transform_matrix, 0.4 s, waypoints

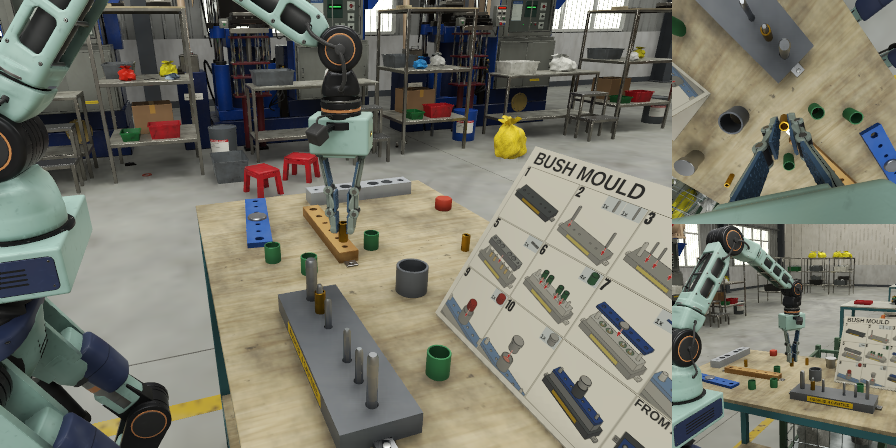R 542 -130 124, 1 0 -100, -87 50 -1, 15. Base. Camera 289 -852 431, 29 88 -38, 95 -32 -1
matrix: -0.501 -0.865 0.012 0.542 -0.865 0.501 0.003 -0.130 -0.009 -0.009 -1.000 0.124; gripper: 0.015
base: 0.000 0.000 0.000

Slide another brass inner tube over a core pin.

matrix: -0.502 -0.865 0.009 0.478 -0.865 0.502 0.000 -0.261 -0.005 -0.008 -1.000 0.151; gripper: 0.008
